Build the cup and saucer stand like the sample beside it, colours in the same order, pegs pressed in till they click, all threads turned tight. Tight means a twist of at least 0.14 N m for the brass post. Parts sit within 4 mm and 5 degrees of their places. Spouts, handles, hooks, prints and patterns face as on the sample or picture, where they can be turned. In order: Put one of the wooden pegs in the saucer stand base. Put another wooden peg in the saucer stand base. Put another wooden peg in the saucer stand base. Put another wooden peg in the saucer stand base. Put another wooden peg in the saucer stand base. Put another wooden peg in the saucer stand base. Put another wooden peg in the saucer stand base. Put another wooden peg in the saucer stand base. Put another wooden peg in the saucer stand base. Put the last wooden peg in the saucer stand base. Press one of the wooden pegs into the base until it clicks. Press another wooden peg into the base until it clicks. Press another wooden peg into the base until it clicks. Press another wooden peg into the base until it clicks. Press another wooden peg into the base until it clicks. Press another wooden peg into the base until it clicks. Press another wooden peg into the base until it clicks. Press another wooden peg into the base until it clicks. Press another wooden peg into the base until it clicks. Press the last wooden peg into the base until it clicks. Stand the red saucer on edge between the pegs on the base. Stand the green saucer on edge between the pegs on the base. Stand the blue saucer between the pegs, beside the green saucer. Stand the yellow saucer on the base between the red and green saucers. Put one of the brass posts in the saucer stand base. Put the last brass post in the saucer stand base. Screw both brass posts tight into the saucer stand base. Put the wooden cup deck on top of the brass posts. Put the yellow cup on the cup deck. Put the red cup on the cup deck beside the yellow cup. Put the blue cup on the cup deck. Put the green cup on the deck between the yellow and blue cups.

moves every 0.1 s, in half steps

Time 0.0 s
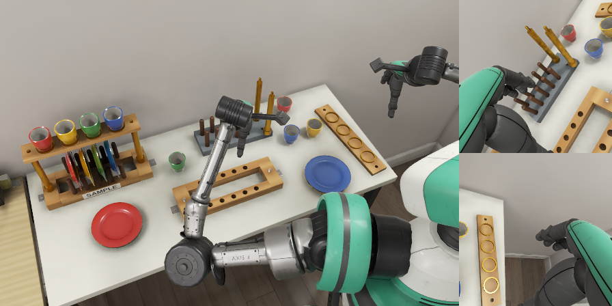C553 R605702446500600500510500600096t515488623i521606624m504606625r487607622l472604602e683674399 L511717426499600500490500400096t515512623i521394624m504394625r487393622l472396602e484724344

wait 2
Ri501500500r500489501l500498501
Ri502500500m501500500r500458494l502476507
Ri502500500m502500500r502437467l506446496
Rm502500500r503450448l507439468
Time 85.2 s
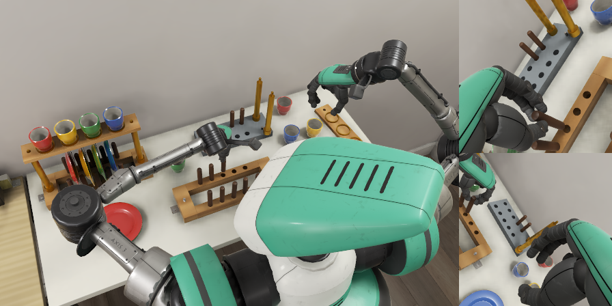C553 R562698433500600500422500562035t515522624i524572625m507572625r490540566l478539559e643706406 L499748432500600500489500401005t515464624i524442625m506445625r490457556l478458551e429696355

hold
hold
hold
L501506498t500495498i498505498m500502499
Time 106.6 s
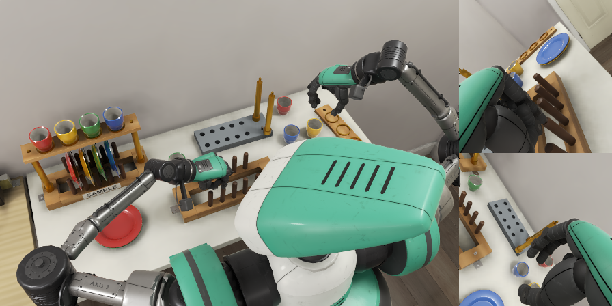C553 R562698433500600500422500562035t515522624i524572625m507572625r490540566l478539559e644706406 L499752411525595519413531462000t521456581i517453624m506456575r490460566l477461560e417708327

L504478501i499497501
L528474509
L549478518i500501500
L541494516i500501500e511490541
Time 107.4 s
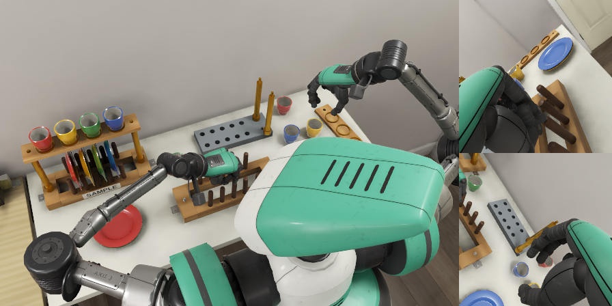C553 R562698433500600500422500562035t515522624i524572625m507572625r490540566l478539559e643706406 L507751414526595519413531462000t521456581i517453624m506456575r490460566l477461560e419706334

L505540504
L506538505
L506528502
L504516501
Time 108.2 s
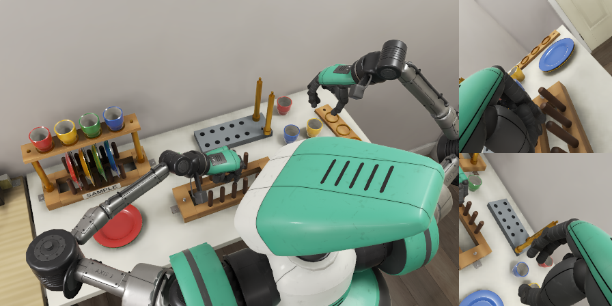C553 R562698434500600500422500562035t515522624i524572625m507572625r490540566l478539559e643706406 L508750415525595519413531462000t521456581i517454624m506456575r490460566l477461560e420707335

L542480517i500498501e515482542
L535496514
L512510507
L500520500
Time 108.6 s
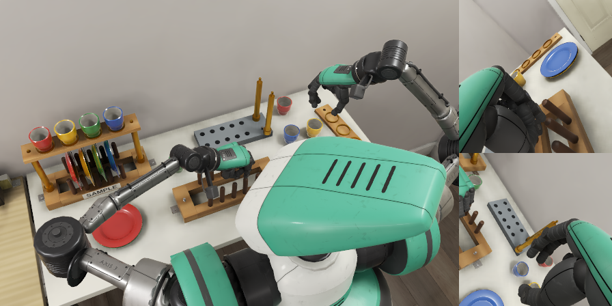C553 R562698433500600500422500562035t515522624i524572625m507572625r490540566l478539559e644706406 L514749418525595519413531462000t521456581i517452625m506456575r490460566l477461560e422705341

L498524499500500500500
L506532502
L512540504i500501500
L513536503
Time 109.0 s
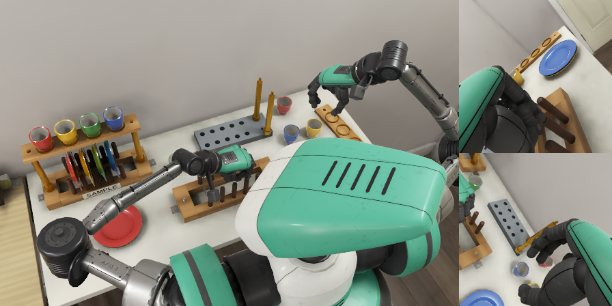C553 R562698433500600500422500562035t515522624i524572625m507572625r490540566l478539559e644705406 L516752418526594520413532463000t521456581i518453624m506456575r490460566l477461560e423707343

L507528500
L502514501
L498500499
L498488499i499497501
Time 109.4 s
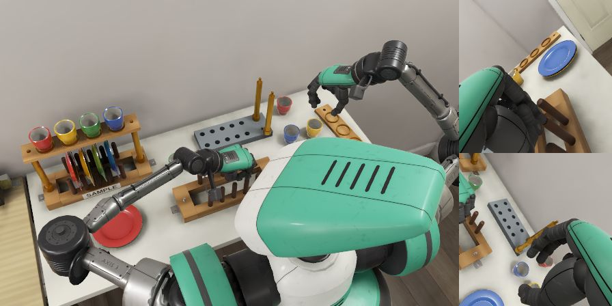C553 R562698433500600500422500562035t515522624i524572625m507572625r490540566l478539559e644706406 L516752418525595519413531462000t521456581i518454624m506456575r490460566l477461560e423707343

L500480500
L501482498
hold
hold
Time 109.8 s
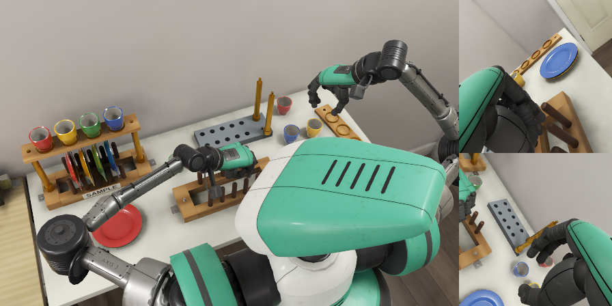C553 R562698433500600500422500562035t515522624i524572625m507572625r490540566l478539559e644706406 L516749418525595519413531462000t521456581i517452625m506456575r490460566l477461560e423706343

Li500501500
L503498502
L526492512e512486527
L547486521
L539496515
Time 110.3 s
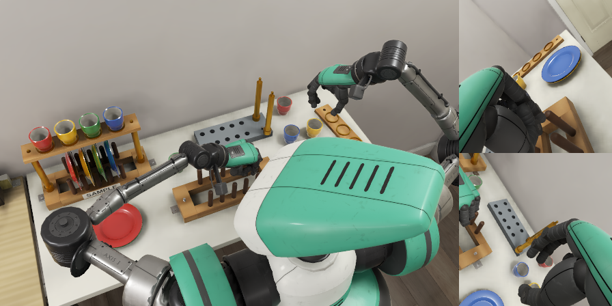C553 R562698433500600500422500562035t515522624i524572625m507572625r490540566l478539559e644706406 L521748420525595519413531462000t521456581i517452624m506456575r490460566l477461560e425704348

L515512507
L500520500
L498524499
L503532500
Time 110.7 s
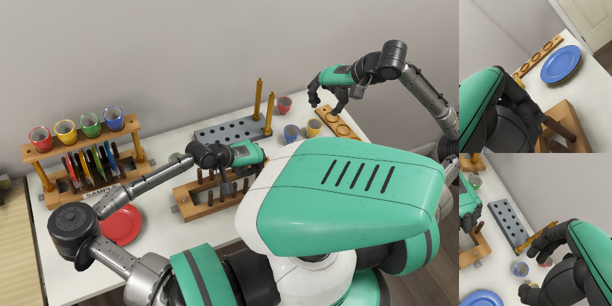C553 R562698433500600500422500562035t515522624i524572625m507572625r490540566l478539559e644706406 L523751421526595519413531462000t521456581i517452625m506456575r490460566l477461560e426705350

L506540502
L509534505
L506528502
L503514500i500499500
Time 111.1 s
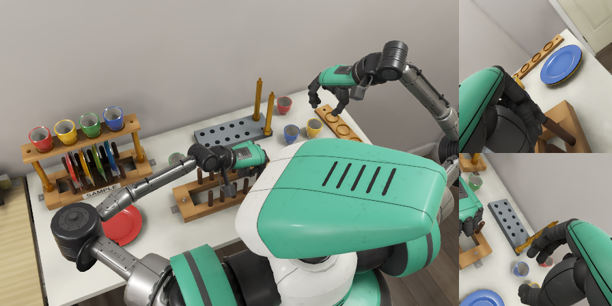C553 R562698433500600500422500562035t515522624i524572625m507572625r490540566l478539559e644706406 L525752422526594520413532463000t521456581i517454624m506456575r490460566l477461560e427706351

L498500499i500499500
L498488499i500501500
L496478505i500499501
L482478534e504492508
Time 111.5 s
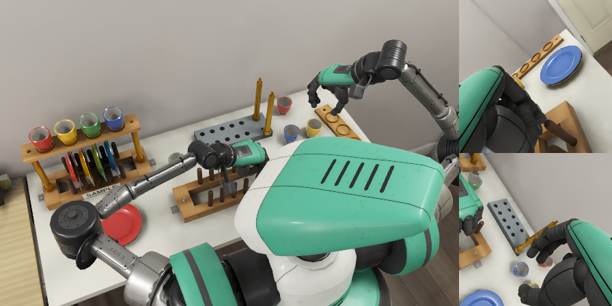C553 R562698434500600500422500562035t515522624i524572625m507572625r490540566l478539559e643706406 L524750422525595519413531462000t521456581i517454624m506456575r490460566l477461560e427705351

L464484566i500498501e511504516
L457488583i500499500e517512523
L459492579e520514526
L474502550
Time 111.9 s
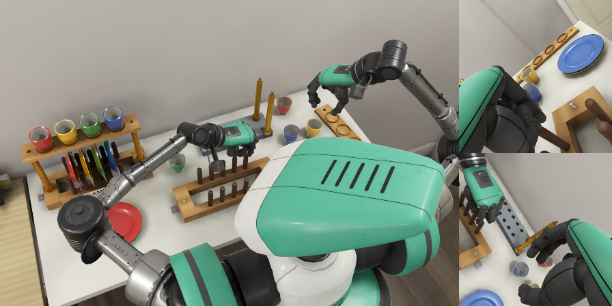C553 R562698433500600500422500562035t515522624i524572625m507572625r490540566l478539559e643706406 L516748437525595518413531462000t521456581i518453624m506456575r490460566l477461560e430707356

L489512517
L498518499
L500524497
L503532502
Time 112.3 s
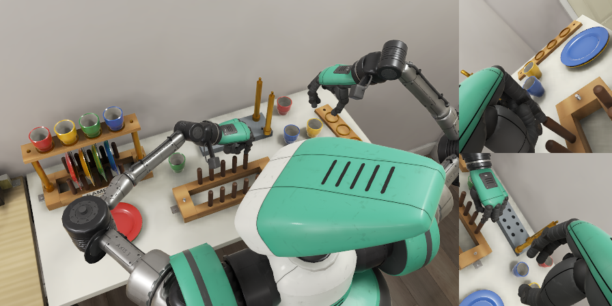C553 R562698433500600500422500562035t515522624i524572625m507572625r490540566l478539559e644706406 L515750439525595519413531462000t521456581i518452624m506456575r490460566l477461560e431709356

L509540505i499497501
L509536505
L509526502
L504514501
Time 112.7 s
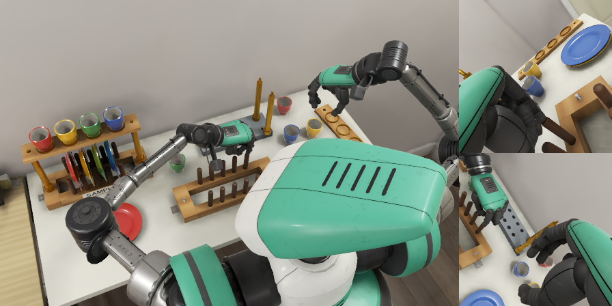C553 R562698433500600500422500562035t515522624i524572625m507572625r490540566l478539559e644706406 L516752440526595520413532462000t521456581i517452624m506456575r490460566l477461560e432711358

L500498500i499497501
L498486499
L494476495i499498501e494482495
L463474482i500502499e478484473
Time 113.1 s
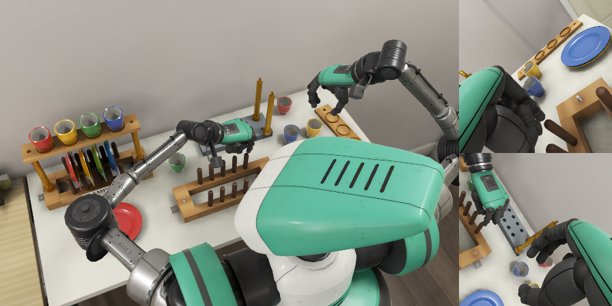C553 R562698434500600500422500562035t515522624i524572625m507572625r490540566l478539559e644706406 L516751440525595519413531462000t521456581i517450625m506456575r490460566l477461560e432709357

L434478472i500503499e464492452
L444494477
L477510490
L500520500i500501500
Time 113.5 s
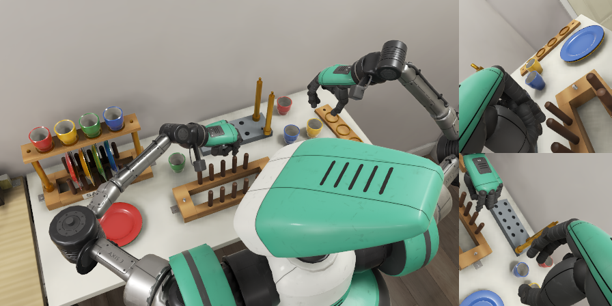C553 R562698433500600500422500562035t515522624i524572625m507572625r490540566l478539559e643706406 L506748436525595519413531462000t521456581i517452624m506456575r490460566l477461560e427709350

L504526501
L506532502i500501500
L507538500i500499500
L507538500i500501500
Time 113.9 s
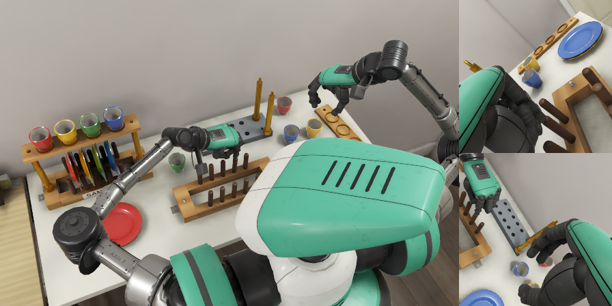C553 R562698433500600500422500562035t515522624i524572625m507572625r490540566l478539559e643706406 L507752436526595520413532462000t521456581i517453624m506456575r490460566l477461560e427711351

L506528502
L504514501i500501500
L503500500i500499500
L500488500i499497501
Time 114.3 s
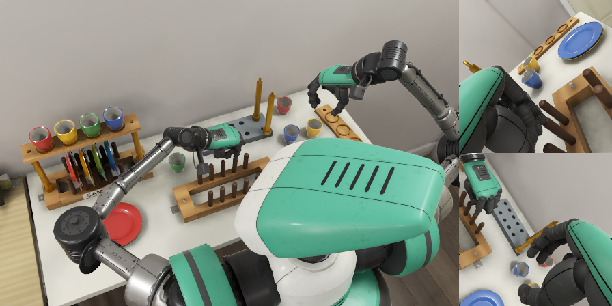C553 R562698433500600500422500562035t515522624i524572625m507572625r490540566l478539559e643706406 L508752437525595519413531462000t521456581i518455623m506456575r490460566l477461560e428711351

L500480500
L501480498
Le498488499
hold
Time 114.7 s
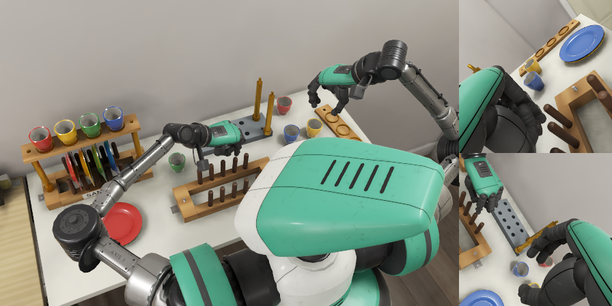C553 R562698433500600500422500562035t515522624i524572625m507572625r490540566l478539559e643706406 L508749436525595519413531462000t521456581i517454624m506456575r490460566l477461560e427709352

hold
hold
hold
L462492484
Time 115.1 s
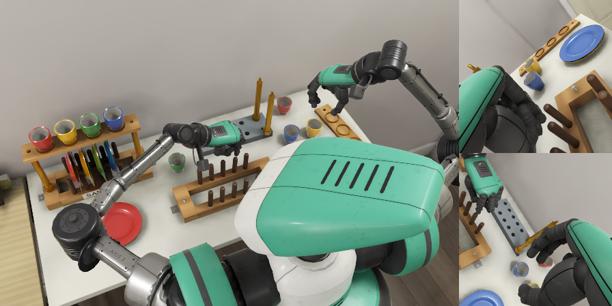C553 R562698433500600500422500562035t515522624i524572625m507572625r490540566l478539559e643706406 L508749436525595519413531462000t521456581i517453624m506456575r490460566l477461560e427709352

L429486471
L440496474
L476512489
L498520499
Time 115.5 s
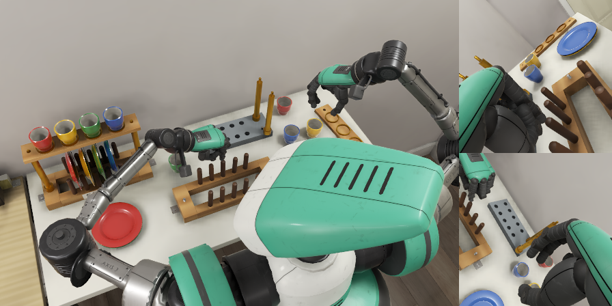C553 R562698433500600500422500562035t515522624i524572625m507572625r490540566l478539559e643706406 L498749432525595519413531462000t521456581i517453624m506456575r490460566l477461560e423710344

L503524502
L506532502e504506505
L508538503
L508534503
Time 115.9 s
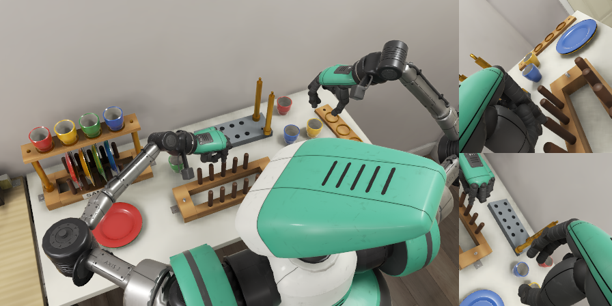C553 R562698433500600500422500562035t515522624i524572625m507572625r490540566l478539559e643706406 L499752433526595520413532462000t521456581i518455624m506456575r490460566l477461560e424711344

L508532503i500498501
L506518502
L503504502
L502492501i499495502
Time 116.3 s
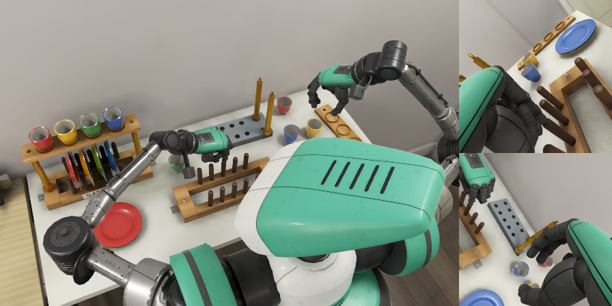C553 R562698433500600500422500562035t515522624i524572625m507572625r490540566l478539559e643706406 L500752433525595518413531462000t521456581i518455624m506456575r490460566l477461560e424711345

L492478497i499494502
L461474482i499497501
L432478470i499500500
L444494477i500502499
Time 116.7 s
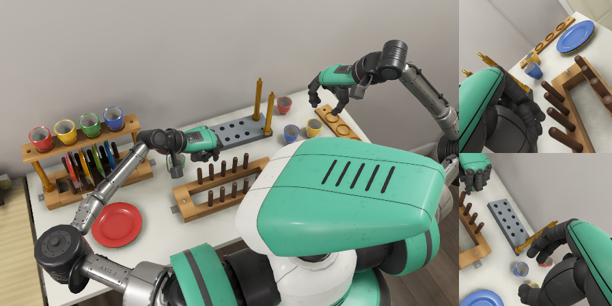C553 R562698433500600500422500562035t515522624i524572625m507572625r490540566l478539559e643706406 L493748430525595519413530462000t521456581i517450625m506456575r490460566l477461560e422710340

L477510490e494498485
L497522500
L503524502i500501500
L506532502i500500501
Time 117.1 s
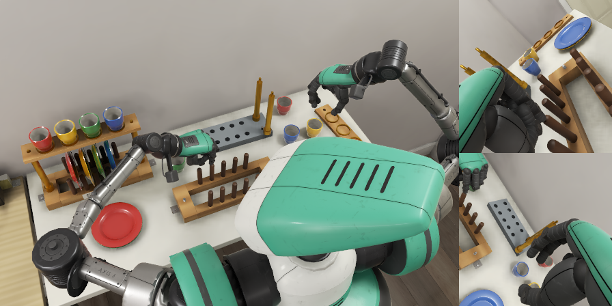C553 R562698433500600500422500562035t515522624i524572625m507572625r490540566l478539559e643706406 L490751429525595519413531462000t521456581i517451625m506456575r490460566l477461560e421710338

L510540500i500499501
L510540500i500501500
L509538502
L505514506i500499500
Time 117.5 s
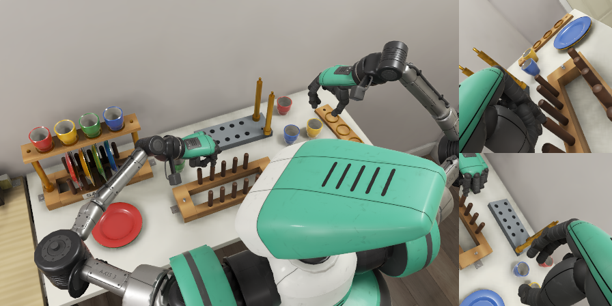C553 R562698433500600500422500562035t515522624i524572625m507572625r490540566l478539559e643706406 L491752429526595520413532462000t521456581i517454624m506456575r490460566l477461560e421712339

L502498501
L498486499
L494476495
L463472482e488484470
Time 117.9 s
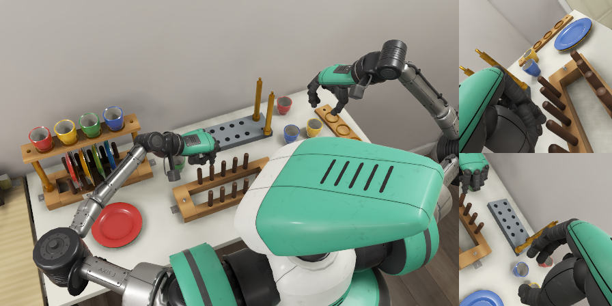C553 R562698433500600500422500562035t515522624i524572625m507572625r490540566l478539559e643706406 L490749429525595519413530462000t521456581i518455624m506456575r490460566l477461560e421711339

L435478470i500498501e482486451
L446494476e488494460
L479512489
L498522499
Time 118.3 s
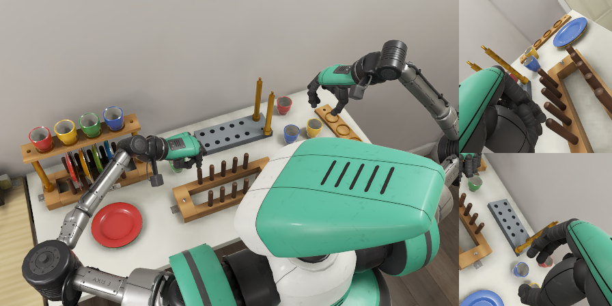C553 R562698433500600500422500562035t515522624i524572625m507572625r490540566l478539559e644706406 L481749425525595519413531462000t521456581i518453624m506456575r490460566l477461560e419709331

L503526502500500500500
L505530504
L508538503i499499500
L508538503
